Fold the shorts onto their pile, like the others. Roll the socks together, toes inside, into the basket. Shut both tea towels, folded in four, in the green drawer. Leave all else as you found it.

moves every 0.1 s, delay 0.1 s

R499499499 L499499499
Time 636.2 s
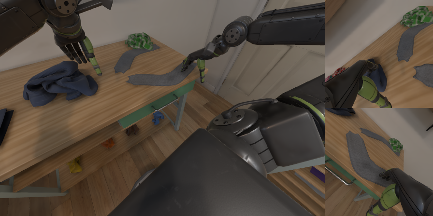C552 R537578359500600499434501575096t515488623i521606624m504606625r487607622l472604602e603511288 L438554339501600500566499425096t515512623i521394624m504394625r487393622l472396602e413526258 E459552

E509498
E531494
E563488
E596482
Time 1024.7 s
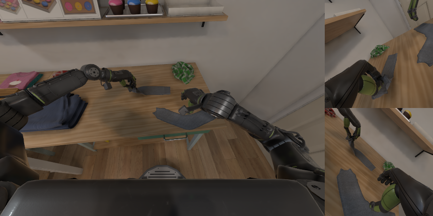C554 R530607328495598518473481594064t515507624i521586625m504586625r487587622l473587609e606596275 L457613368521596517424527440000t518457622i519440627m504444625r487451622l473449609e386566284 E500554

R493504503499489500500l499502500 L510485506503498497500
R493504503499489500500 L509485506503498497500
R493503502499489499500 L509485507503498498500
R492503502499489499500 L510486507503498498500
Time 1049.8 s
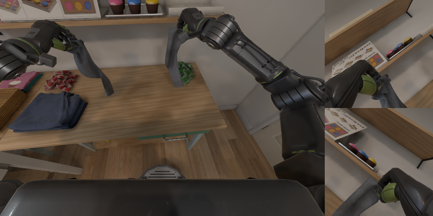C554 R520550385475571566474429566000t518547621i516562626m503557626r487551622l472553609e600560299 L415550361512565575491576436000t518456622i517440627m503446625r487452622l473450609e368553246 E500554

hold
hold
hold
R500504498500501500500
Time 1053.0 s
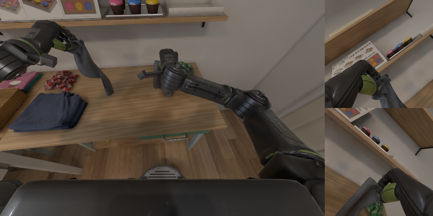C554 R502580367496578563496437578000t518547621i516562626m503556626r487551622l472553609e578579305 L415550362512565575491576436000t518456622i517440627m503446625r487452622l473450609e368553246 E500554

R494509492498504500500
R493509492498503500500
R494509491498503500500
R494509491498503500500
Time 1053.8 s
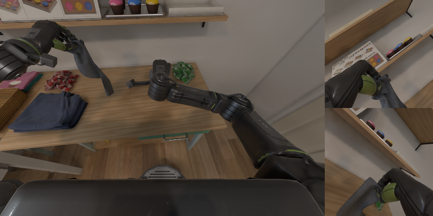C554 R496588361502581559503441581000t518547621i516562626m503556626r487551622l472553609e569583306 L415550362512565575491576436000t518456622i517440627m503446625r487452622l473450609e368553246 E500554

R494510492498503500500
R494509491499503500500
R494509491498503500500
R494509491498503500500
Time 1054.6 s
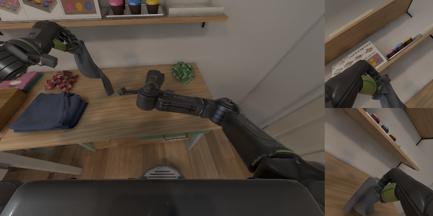C554 R490597355506584554510446583000t518547621i516562626m503556626r487551622l472553609e560588304 L415551362512565575491576436000t518456622i517440627m503446625r487452622l473450609e368553246 E500554

R501499499
hold
R500499498
R499501495499501500500
R498504491498502500500
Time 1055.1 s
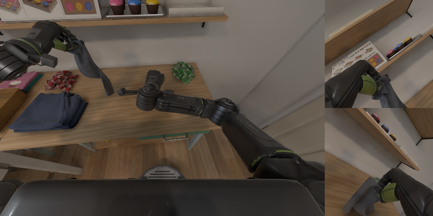C554 R490597355507584554510446583000t518547621i516562626m503556626r487551622l472553609e560588304 L415551362512565575491576436000t518456622i517440627m503446625r487452622l473450609e368553246 E500554

R496505489497503500500
R496505489497503501500
R496505490498502501500
R496505490498502501500
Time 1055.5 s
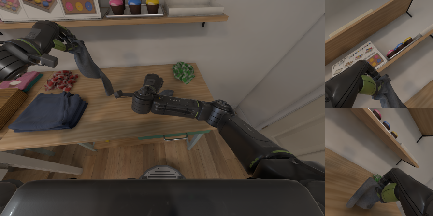C554 R488600350508586550514449585000t518547621i516562626m503556626r487551622l472553609e556589303 L415551362512565575491576436000t518456622i517440627m503446625r487452622l473450609e368553246 E500554

R497506490497502500500e491501500
R497505490497503500500
R496505489497503501500
R496505489497502501500
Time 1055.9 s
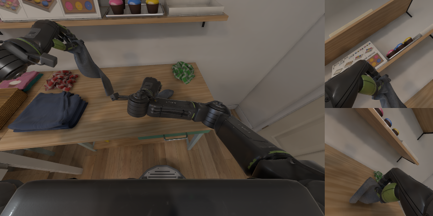C554 R486602346509588546517453586000t518547621i516562626m503556626r487551622l472553609e553590303 L415550362512565575490576436000t518456622i517440627m503446625r487452622l473450609e368553246 E500554

R496505490498502500500
R496505490498502500500
R497507490497502501500e491510492
R497508491497501501500e491515488
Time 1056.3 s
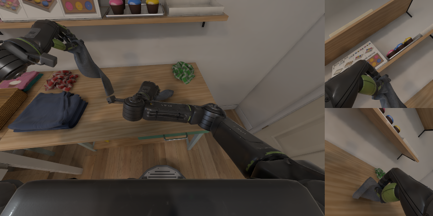C554 R484605342510590543520456588000t518547621i516562626m503556626r487551622l472553609e549592301 L415550362512565575491576436000t518456622i517440627m503446625r487452622l473450609e368553246 E500554

R497507492497500501500e491516488
R497507491497500501500e492514489
R497507491497501501500e491512489
R497507491497501501500e492511489
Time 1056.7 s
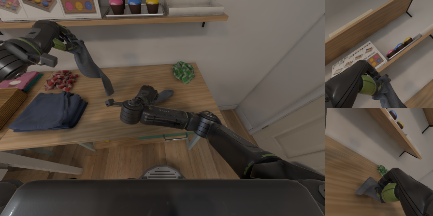C554 R482609338509592538521461590000t518547621i516562626m503556626r487551622l472553609e545600295 L415550362512565575491576436000t518456622i517440627m503446625r487452622l473450609e368553246 E500554

R497508491497500501500e492511489
R497508492497500500500e493510490
R497507492497501500500e493508491
R497507491498501501500e493508490
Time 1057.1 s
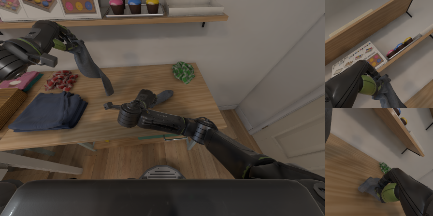C554 R481613335509594534522465591000t518547621i516562626m503556626r487551622l472553609e543604292 L415550362512565575491576436000t518456622i517440627m503446625r487452622l473450609e368553246 E500554

R497507491498500501500t501522488e494508490
R497507492497500501500e494507492
R499504494
hold
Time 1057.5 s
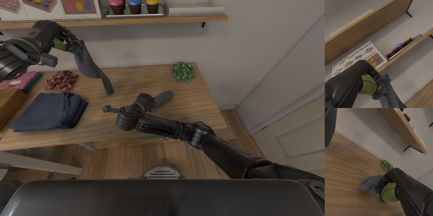C554 R479616332508595530523469592000t518547621i516562626m503556626r487551622l472553609e540607288 L415550362512565575490576436000t518456622i517440627m503446625r487452622l473450609e368553246 E500554

R501499499
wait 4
B500501500
B496508500
B490520499
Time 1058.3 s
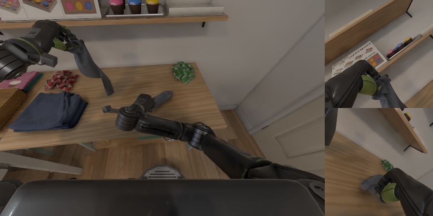C554 R479616332508595530523469592000t518547621i516562626m503556626r487551622l472553609e540607288 L415550362512565575491576436000t518456622i517440627m503446625r487452622l473450609e368553246 E500554

B485531498
B483535498
B484531499
B490520499
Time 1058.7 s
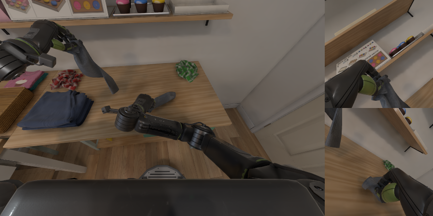C554 R478616331508595530523469592000t518547621i516562626m503556626r487551622l472553609e539607287 L415550361512564576491576436000t518456622i517440627m503446625r487452622l473450609e367553245 E500554

L509498503500500501500
hold
hold
hold
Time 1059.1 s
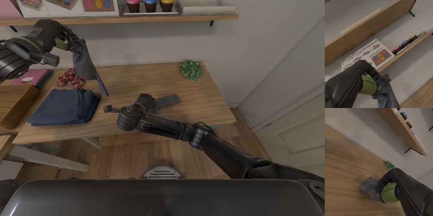C554 R481616332508595530523469592000t518547621i516562626m503556626r487551622l472553609e543607288 L417550362512564576490577436000t518456622i517440627m503446625r487452622l473450609e370554248 E500554

hold
hold
hold
hold
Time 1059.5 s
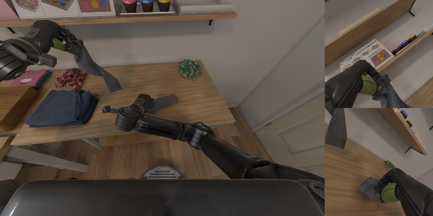C554 R478616331508595530523469592000t518547621i516562626m503556626r487551622l472553609e540607288 L415550362512564576491577436000t518456622i517440627m503446625r487452622l473450609e368553246 E500554

hold
hold
hold
hold
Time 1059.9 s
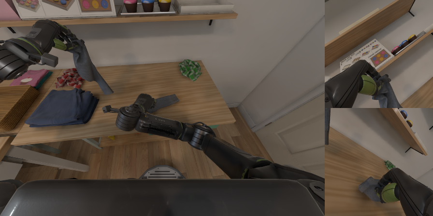C554 R479616332508595530523469592000t518547621i516562626m503556626r487551622l472553609e540607288 L415550362512564576490576436000t518456622i517440627m503446625r487452622l473450609e368553246 E500554

hold
hold
hold
hold
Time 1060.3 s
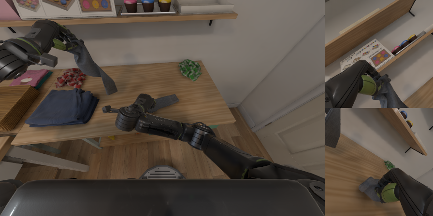C554 R479616332508595530523469592000t518547621i516562626m503556626r487551622l472553609e540607288 L415550362512564576490576436000t518456622i517440627m503446625r487452622l473450609e368553246 E500554

hold
hold
hold
hold
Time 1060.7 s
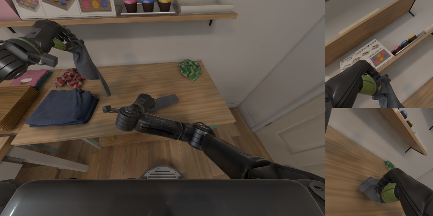C554 R479616332508595530523469592000t518547621i516562626m503556626r487551622l472553609e540607288 L415550362512564576490576436000t518456622i517440627m503446625r487452622l473450609e368553246 E500554

L501499499
hold
hold
hold
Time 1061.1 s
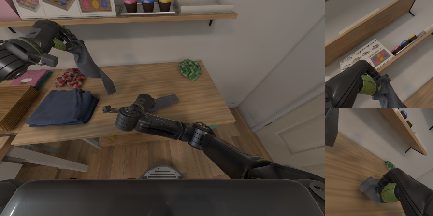C554 R479616332508595530523469592000t518547621i516562626m503556626r487551622l472553609e540607288 L415550362512564576490576436000t518456622i517440627m503446625r487452622l473450609e368553246 E500554

hold
hold
hold
hold
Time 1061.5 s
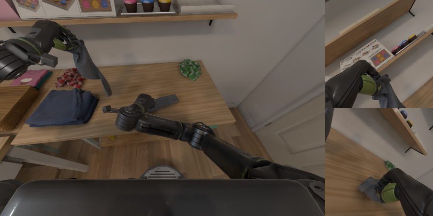C554 R479616332508595530523469592000t518547621i516562626m503556626r487551622l472553609e540607288 L415550362512564576490576436000t518456622i517440627m503446625r487452622l473450609e368553246 E500554

hold
hold
hold
hold
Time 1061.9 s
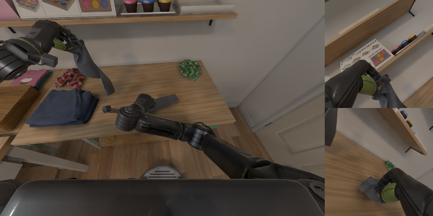C554 R479616332508595530523469592000t518547621i516562626m503556626r487551622l472553609e540607288 L415550362512564576490576436000t518456622i517440627m503446625r487452622l473450609e368553246 E500554

hold
hold
hold
hold
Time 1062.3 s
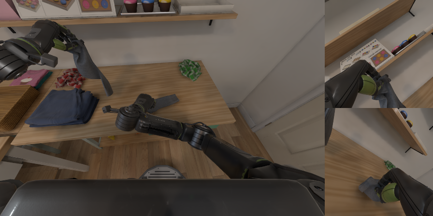C554 R479616332508595530523469592000t518547621i516562626m503556626r487551622l472553609e540607288 L415550362512564576490576436000t518456622i517440627m503446625r487452622l473450609e368553246 E500554

hold
hold
hold
hold
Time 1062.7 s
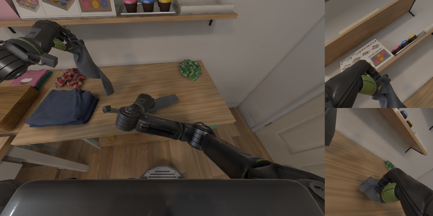C554 R479616332508595530523469592000t518547621i516562626m503556626r487551622l472553609e540607288 L415550362512564576490576436000t518456622i517440627m503446625r487452622l473450609e368553246 E500554

hold
hold
hold
hold
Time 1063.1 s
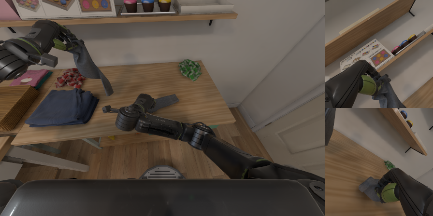C554 R479616332508595530523469592000t518547621i516562626m503556626r487551622l472553609e540607288 L415550362512564576490576436000t518456622i517440627m503446625r487452622l473450609e368553246 E500554

hold
hold
hold
hold
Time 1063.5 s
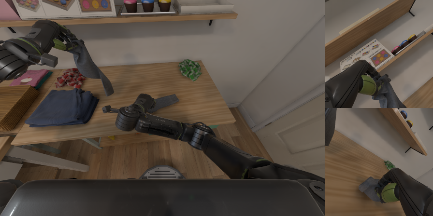C554 R479616332508595530523469592000t518547621i516562626m503556626r487551622l472553609e540607288 L415550362512564576490576436000t518456622i517440627m503446625r487452622l473450609e368553246 E500554

hold
hold
hold
R501501498499500500500 L507498499500499500500
R501503497498500501500 L514498499
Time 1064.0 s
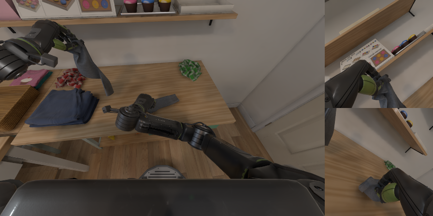C554 R479616332508595530523469592000t518547621i516562626m503556626r487551622l472553609e540607288 L415550362511564576491576436000t518456622i517440627m503446625r487452622l473450609e368553246 E500554

R502504497497501501500 L517498499500498500500
R503504497497501501500 L517498500
R502504497 L516498500500498500500
R502504497498500501500 L516498500
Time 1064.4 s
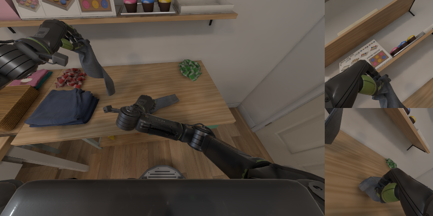C554 R479618331507596526524473593000t518547621i516562626m503556626r487551622l472553609e540608287 L422550362510565576492576436000t518456622i517440627m503446625r487452622l473450609e369555251 E500554

R502504497497501501500 L516498499501498500500
R502503497497501501500 L517498499
R501503497 L517498500500498500500
R502504497498500501500 L516498500
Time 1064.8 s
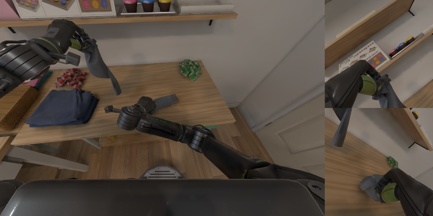C554 R479620330506597522525477594000t518547621i516562626m503556626r487551622l472553609e540609286 L428550362508564576494577436000t518456622i517440627m503446625r487452622l473450609e371558257 E500554

R502505497497501501500 L516498500500498501500
R502504497497501501500 L516498499
R502503497 L517498499500499500500
R502503498498500500500 L515498500500498500500
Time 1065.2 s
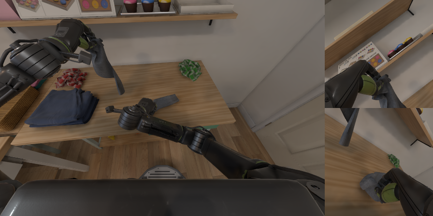C554 R480623328505598518526481595000t518547621i516562626m503556626r487551622l472553609e540610284 L435550363506564576495577436000t518456622i517440627m503446625r487452622l473450609e374561264 E500554

R502502498 L510498500
hold
hold
R500499499
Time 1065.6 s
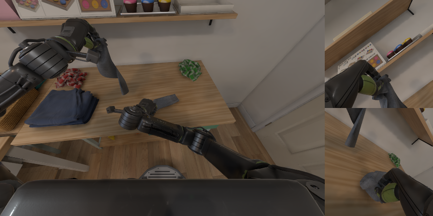C554 R480624328505598517526482595000t518547621i516562626m503556626r487551622l472553609e541611284 L438550363504564576496576436000t518456622i517440627m503446625r487452622l473450609e376562268 E500554

hold
hold
B500501500
B498509500
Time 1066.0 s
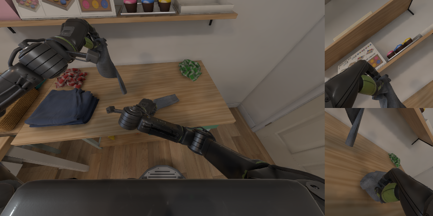C554 R480624328505598517526482595000t518547621i516562626m503556626r487551622l472553609e541611284 L438550363504564576496576436000t518456622i517440627m503446625r487452622l473450609e376562268 E500554

B495522500
L497499497 B493534500
R495498497500500500500 B492540501
B492540501
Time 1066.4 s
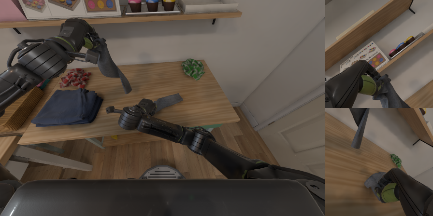C554 R479624328504598517526482595000t518547621i516562626m503556626r487551622l472553609e541611284 L437549363504564576496576436000t518456622i517440627m503446625r487452622l473450609e376562268 E500554

B493533500
B496520500
hold
hold
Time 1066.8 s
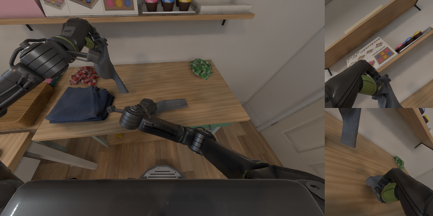C554 R482624329505598517526482595000t518547621i516562626m503556626r487551622l472553609e544611284 L439550363505564576496577436000t518456622i517440627m503446625r487452622l473450609e379562269 E500554

hold
hold
R494499497
hold
